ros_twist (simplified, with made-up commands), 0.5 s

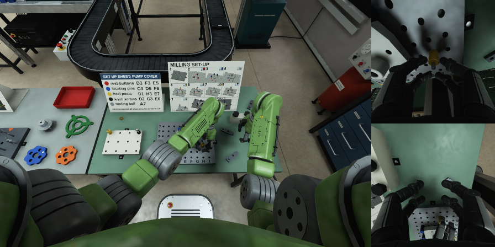R 437 -298 121, 0 0 -100, -100 4 0, 34, tips 18 -25 147, 18 25 147, -18 25 146, -18 -26 146. L 397 -89 54, -32 11 -94, -33 -94 0, 24, tips 18 20 146, 18 -19 147, -18 -9 147, -18 12 146. Base. Head 0 60. Camera 100 -2 817, 50 0 -87, 0 -100 0

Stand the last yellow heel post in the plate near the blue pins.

right_twist: {linear: {x: 0.000, y: 0.000, z: 0.000}, angular: {x: 0.00, y: 0.00, z: 0.00}}
right_gripper: {position: 0.034}
right_thumb: {thumb_x: 0.000, thumb_y: 0.000, thumb_z: 0.000}
right_index: {index_x: 0.000, index_y: 0.000, index_z: 0.000}
right_middle: {middle_x: 0.000, middle_y: 0.000, middle_z: 0.000}
right_ring: {ring_x: 0.000, ring_y: 0.000, ring_z: 0.000}
left_twist: {linear: {x: 0.000, y: 0.001, z: 0.043}, angular: {x: 0.00, y: 0.00, z: 0.00}}
left_gripper: {position: 0.031}
left_thumb: {thumb_x: 0.000, thumb_y: -0.004, thumb_z: 0.000}
left_index: {index_x: 0.000, index_y: 0.000, index_z: 0.000}
left_middle: {middle_x: 0.000, middle_y: -0.011, middle_z: 0.000}
left_ring: {ring_x: 0.000, ring_y: 0.007, ring_z: 0.000}
cmd_vel: {linear: {x: 0.000, y: 0.000}, angular: {z: 0.000}}
head: {pan: 0.00, tilt: 0.00}
